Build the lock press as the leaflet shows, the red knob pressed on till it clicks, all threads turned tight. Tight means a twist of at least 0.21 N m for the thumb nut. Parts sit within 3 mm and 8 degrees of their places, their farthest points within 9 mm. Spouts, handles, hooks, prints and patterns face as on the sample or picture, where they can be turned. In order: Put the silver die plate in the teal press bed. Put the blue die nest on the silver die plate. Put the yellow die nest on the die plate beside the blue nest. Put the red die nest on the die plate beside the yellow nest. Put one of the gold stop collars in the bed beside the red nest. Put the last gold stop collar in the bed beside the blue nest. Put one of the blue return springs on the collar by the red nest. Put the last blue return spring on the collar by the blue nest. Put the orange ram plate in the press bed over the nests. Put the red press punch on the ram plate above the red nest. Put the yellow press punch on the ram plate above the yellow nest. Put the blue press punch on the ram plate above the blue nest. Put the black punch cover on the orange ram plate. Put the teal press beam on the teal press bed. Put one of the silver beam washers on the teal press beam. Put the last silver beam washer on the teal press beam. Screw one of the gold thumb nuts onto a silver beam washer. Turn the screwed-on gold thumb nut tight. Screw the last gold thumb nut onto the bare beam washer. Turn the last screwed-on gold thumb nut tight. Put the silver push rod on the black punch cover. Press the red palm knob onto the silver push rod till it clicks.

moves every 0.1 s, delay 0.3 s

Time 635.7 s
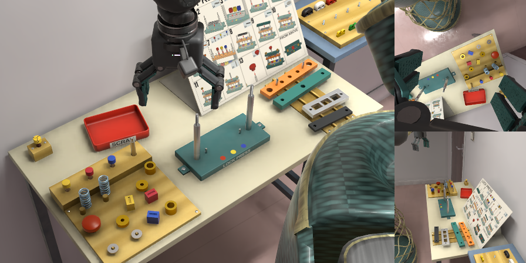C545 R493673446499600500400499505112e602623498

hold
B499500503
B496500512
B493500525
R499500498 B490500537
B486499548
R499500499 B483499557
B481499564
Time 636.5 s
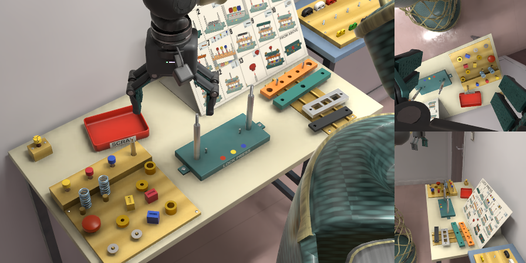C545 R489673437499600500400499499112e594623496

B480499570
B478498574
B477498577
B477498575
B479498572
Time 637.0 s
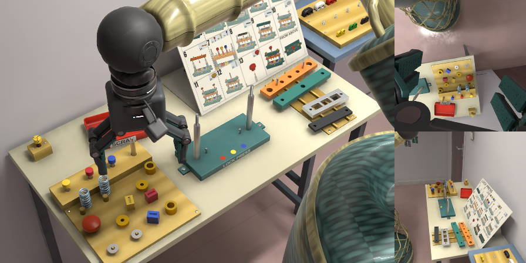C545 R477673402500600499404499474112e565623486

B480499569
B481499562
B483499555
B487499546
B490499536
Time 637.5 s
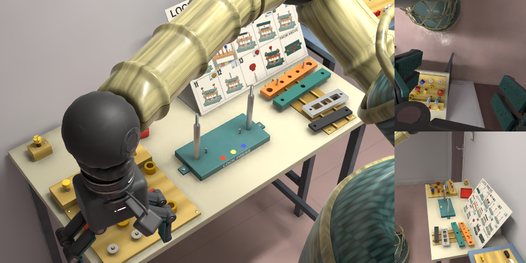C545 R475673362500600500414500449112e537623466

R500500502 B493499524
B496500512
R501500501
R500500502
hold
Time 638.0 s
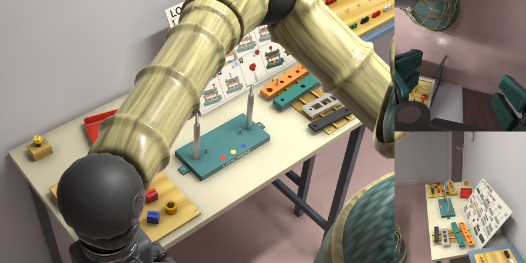C545 R478673345500600500421500439112e527622456

hold
hold
hold
hold
R500500500
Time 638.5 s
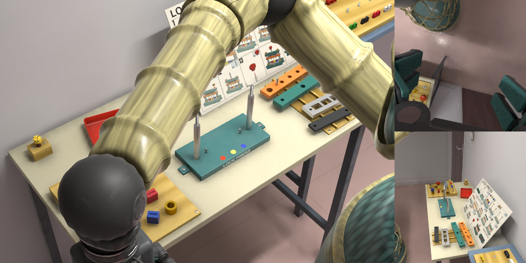C545 R478673345500600499421499439112e527623456

R500500502
R499501506501502500500
R498502510501503501500
R497503513501503501500e508495507
R497504517502504501500e510493508
R497504521502505501500e512493509
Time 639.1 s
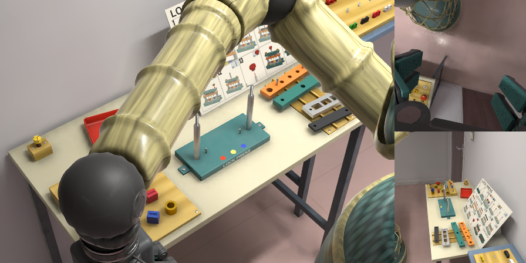C545 R478673347499600500420500440112e528622457

R497504525503506501500e514493511
R497504528503507501500e516492512
R497505532503508501500e519491514
R497506535503509501500e521490515
R498505539504510502500e523490516
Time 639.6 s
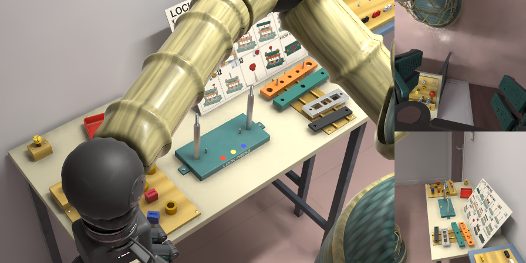C545 R476675358498600504415500448112e535619463

R500505542504510502500e526489517
R502506545504510502500e528489518
R503505549504512502500e531489518
R505506550503512501500e533490518
R507505551503512501500e534490517
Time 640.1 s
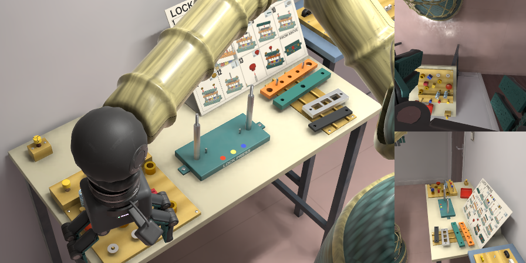C545 R475679382496599512406500466112e549613472

R510505554503513502500e537490518
R513506556503514502500e539490518
R516505556503514501500e540491516
R519506555503514501500e542493515
R521506554503514502500e543495515
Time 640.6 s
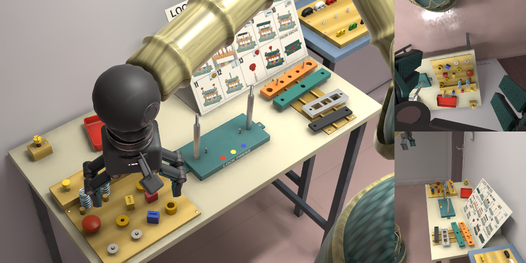C545 R478682408496598517401498488112e568608483

R524506554502514502500e544495514
R527507553501514501500e546496513
R530508551501515501500e546498512
R532509548500514501500e546500511
R533509546500514501500e547502510
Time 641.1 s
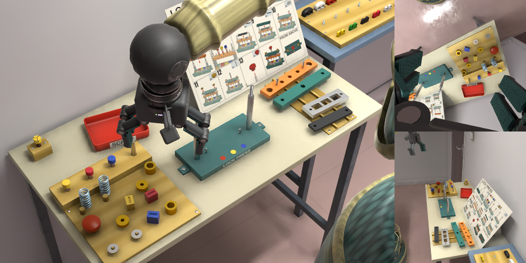C545 R492686442499598521402495517112e593606492

R534510542500514501500e545504508
R536511539499514501500e546505507
R536512536498513501500e545506506
R536513532498512501500e543507505
R535514529498512501500e541509504
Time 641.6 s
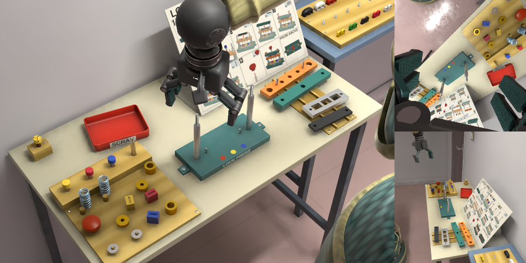C545 R510692467502598519410493543112e619608497

R534515525498512501500e539510503
R533515521498511501500e538511503
R532515518497510501500e536511502
R530514515497510501500e534512501
R529515512497509501500e532512500
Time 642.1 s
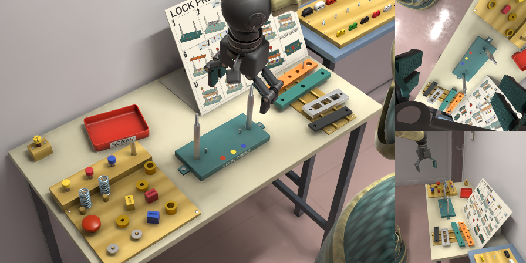C545 R527699481503599514421493561112e642614500

R526515510497508501500e529512499
R524514508497507501500e526512499
R521513506497507501500e524512499
R519512504497506501500e521511499
R517511503497505500500e518511499
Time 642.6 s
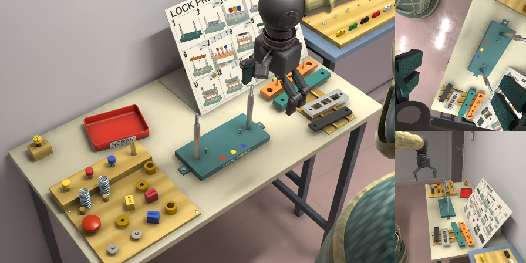C545 R543707489502600508433495574112e659621500

R514509502498505500500e515509499
R511508501498504500500e513508499
R509507501498503501500e511506499
R507505500499502501500e509505499
R505503500499502500500
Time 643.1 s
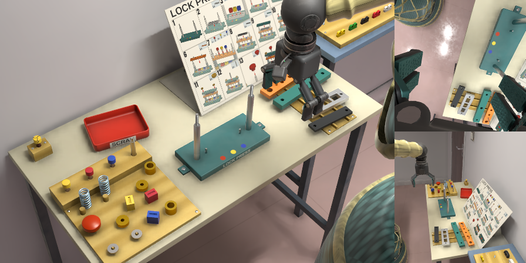C545 R553714491501600502441499581112e669627499

R503502499
hold
hold
hold
hold
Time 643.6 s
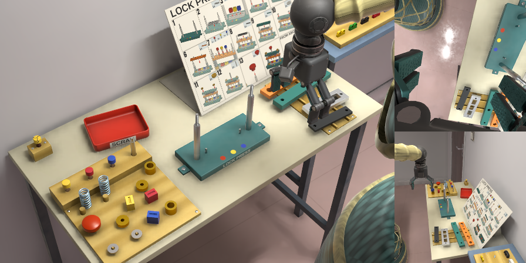C545 R556716491500600500444500583112e673628499

R501496502500500500460
R503494506500500500460
R508501515500500500460
R514510524500500500463
R519518533
R522523538
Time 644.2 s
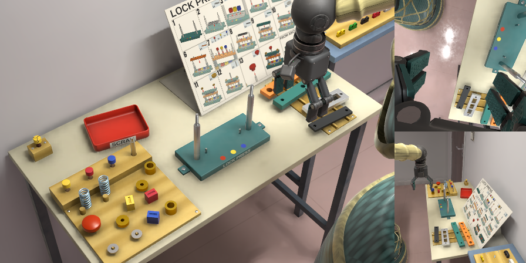C545 R557714493500600500444500583073e675630499

R523525541
R524524541
R524525542
R524525541
R524524541
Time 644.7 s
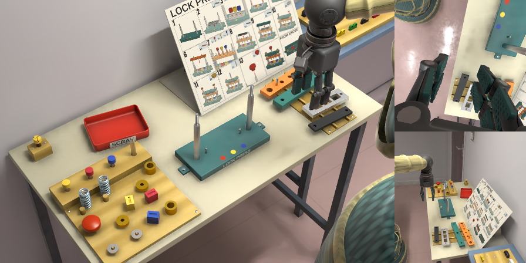C545 R568725513500600499444500583050e687644499

R524524541
R523524542
R523525542
R523525541
R522525538
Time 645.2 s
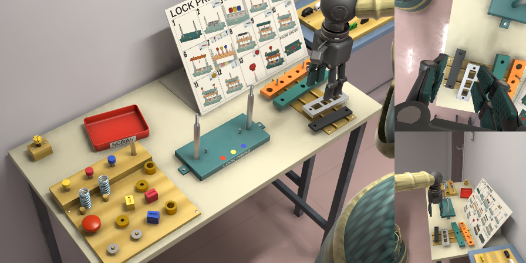C545 R582739536500600499444500583050e694655499

R515525527
R508524515
R503516506
R500508501
hold
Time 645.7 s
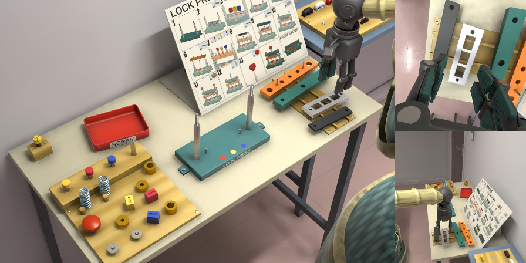C545 R592754555500600499444500583050e694661501

hold
hold
hold
hold
R499499499
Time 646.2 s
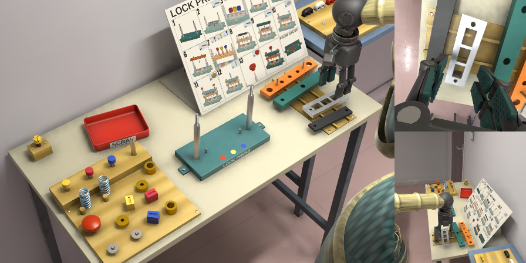C545 R592756556500600500444500583050e693661501

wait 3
R499505498
R498512497
R497518497500499500500
R496520498
R498518498
R500513499
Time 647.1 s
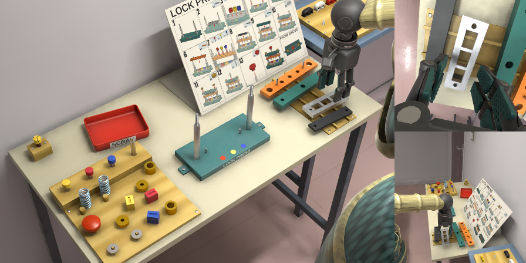C545 R592761555500600500444500583050e692662502

R500507499
hold
hold
R499499500501500500486
hold
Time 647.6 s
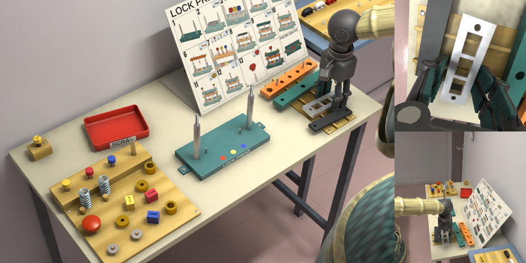C545 R591768555500600500443500582050e690663504

hold
R500499499
R500498499
R499492499
R497485497500500500490
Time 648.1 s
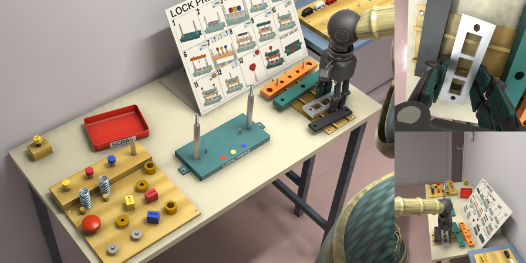C545 R591768555500600501443499582043e690663504

R489480489e500497499
R480478480
R471477472500499500500
R465476467500498500500
R463477464
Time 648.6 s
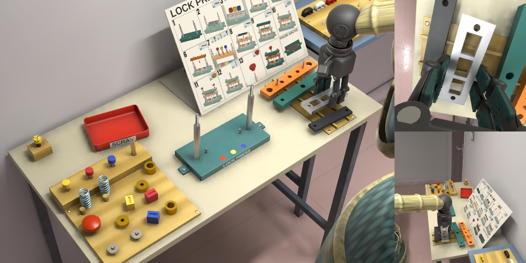C545 R587760550500600501443499582043e690661503

R463478463499499500500
R463477463499499501500
R463477464499499501500
R464477465500499500500
R463477464500498500500
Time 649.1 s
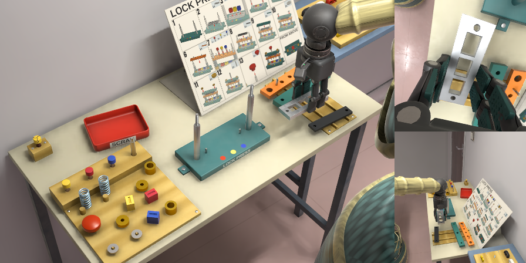C545 R567748531500600501441499581043e678648506

R462477465
R461477468499499501500
R457477475
R453479484500499500500
R451483500500499500500
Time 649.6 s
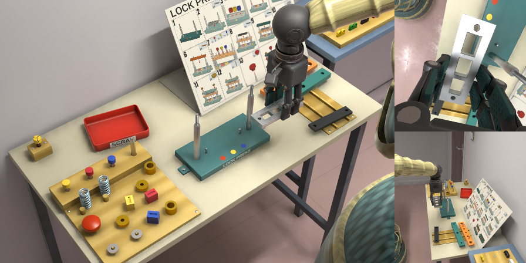C545 R547736512500600501439499580043e659634508

R454491514
R464507521
R476524521
R487540514
R495549507
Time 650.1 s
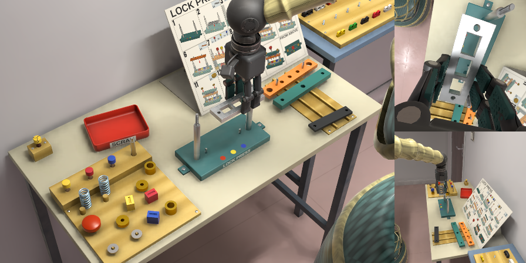C545 R522732514501600500438500579043e635628510

R499549502
R500543501500499501500
R501531501
R501519500
R501509500
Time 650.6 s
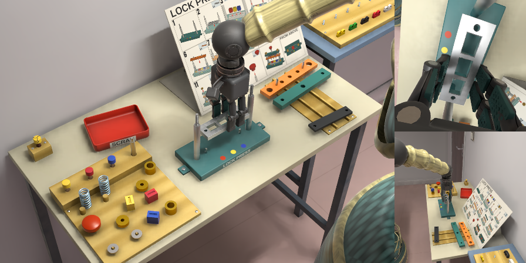C545 R519756516500600500438500578043e625638516

R500504499
hold
R500500500
hold
hold
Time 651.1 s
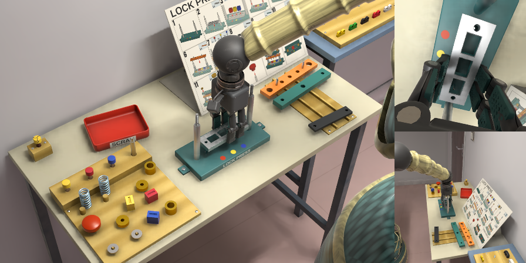C545 R520760517499600500438499578043e624641517

R500502499
R500506499501501500500
R500508499
R500507499500500499500
R500508499
R500509500
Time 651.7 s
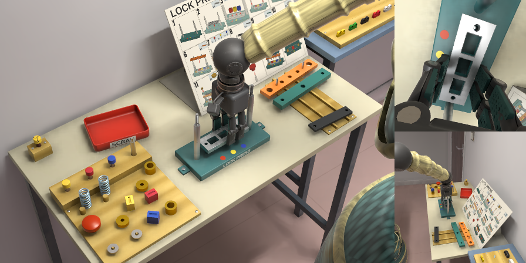C545 R520762516499600501439499579043e623642518

R500507500
R500504500
hold
hold
hold
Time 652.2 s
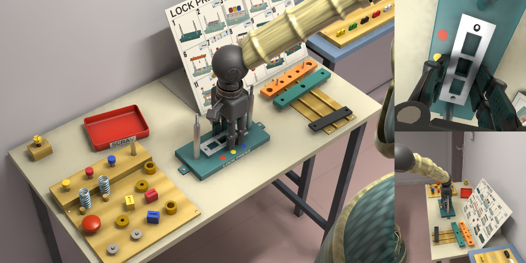C545 R520766516500600501438500579043e621644519

R500501500501500500510
R500501500501500500508
hold
hold
R500495499
R500488499
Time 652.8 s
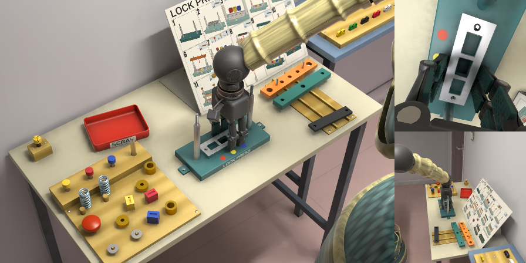C545 R520767516500600501438499579051e621644519

R499482493500501500481
R498479482499504500500
R497482468500506500500
R496490455500509500500
R493496447500511500500
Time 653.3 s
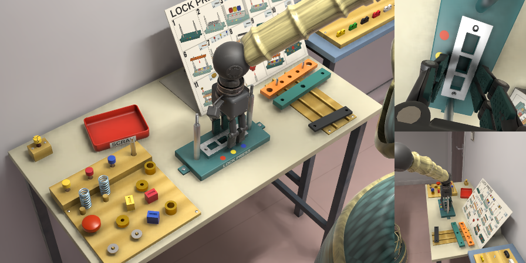C545 R520761514500600501440499580032e623640517

R489498446500512500500
R483499447499513500500
R476499450499514500500
R468499456499515500500
R461499461500516500500
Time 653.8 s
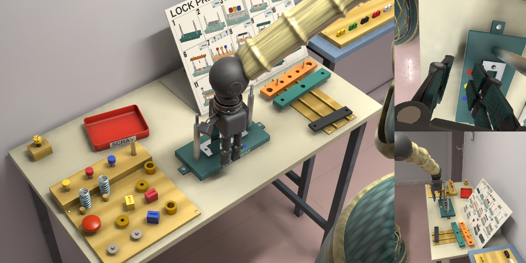C545 R516757488500600501456499590032e610631512

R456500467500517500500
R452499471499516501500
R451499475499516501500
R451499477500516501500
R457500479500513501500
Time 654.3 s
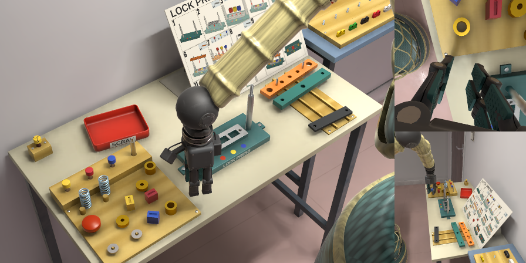C545 R496757466500600501485499599032e581627503

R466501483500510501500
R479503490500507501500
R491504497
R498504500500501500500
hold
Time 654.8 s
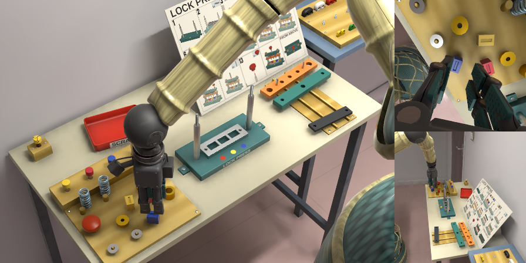C545 R473757455500600500510500599032e561628495

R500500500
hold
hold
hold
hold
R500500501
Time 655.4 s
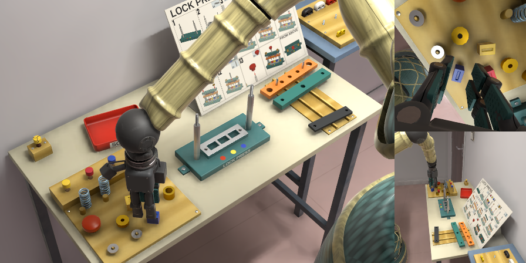C545 R472758454500600500511500599032e560629494

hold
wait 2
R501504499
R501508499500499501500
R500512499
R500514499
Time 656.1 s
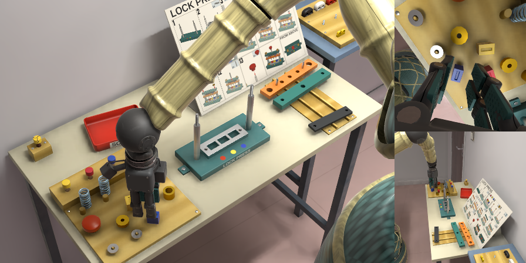C545 R473760455500600500511500599032e560629495

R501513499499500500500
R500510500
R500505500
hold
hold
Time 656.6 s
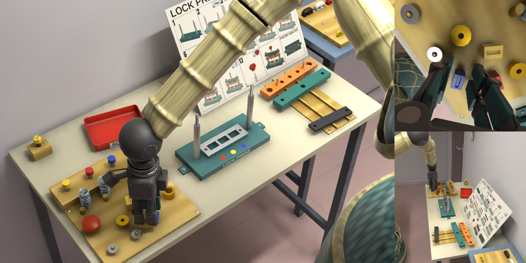C545 R473766454499600499510501599032e558633496

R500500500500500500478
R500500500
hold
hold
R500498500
